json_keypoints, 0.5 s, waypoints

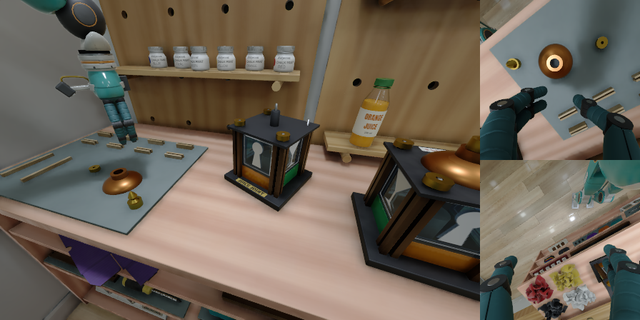R 269 -327 386, 0 0 -100, 0 100 0, 126, tips 0 -75 146, 12 74 147, -12 74 147. L 260 567 136, 0 -1 -100, 12 99 -1, 38, tips 0 28 145, 12 -27 146, -12 -28 146. Base. Head 45 32. Camera 171 63 319, 60 60 -53, 71 -71 0
{"right": {"points": [269.4, -326.8, 506.0, 269.5, -399.6, 385.9, 269.3, -253.5, 386.2], "thumb": [0.0, -74.9, 145.6], "index": [11.5, 73.6, 146.7], "middle": [-11.5, 73.6, 146.7]}, "left": {"points": [260.1, 567.5, 255.8, 263.3, 595.8, 135.6, 256.5, 537.8, 136.0], "thumb": [0.0, 28.3, 145.3], "index": [11.5, -26.9, 146.5], "middle": [-11.5, -27.5, 146.2]}, "base": [0.0, 0.0, 0.000], "head": [0.785, 0.559]}

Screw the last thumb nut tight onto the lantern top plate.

{"right": {"points": [269.5, -326.7, 506.1, 269.7, -399.5, 386.0, 269.4, -253.4, 386.2]}, "left": {"points": [169.1, 676.6, 179.6, 168.7, 704.8, 59.3, 168.1, 646.5, 59.8], "thumb": [0.0, 28.0, 144.5], "index": [11.5, -27.0, 146.4], "middle": [-11.5, -27.2, 146.1]}, "head": [0.783, 0.559]}
